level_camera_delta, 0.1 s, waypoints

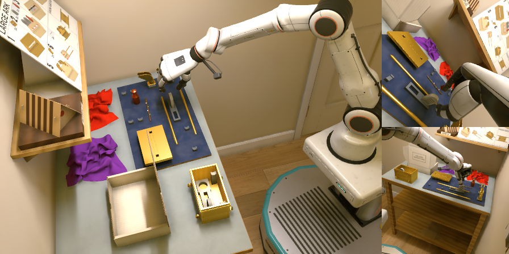R -149 1017 1093, -27 92 27, -92 -17 -34, 28, tips 22 29 177, 22 95 178, 9 62 106, -14 57 94, -30 56 85. Camera 1136, -5 76 65, 100 6 0

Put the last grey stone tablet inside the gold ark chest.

R500500501500500500491t500508500i500495500m499500500r500499499l500500499
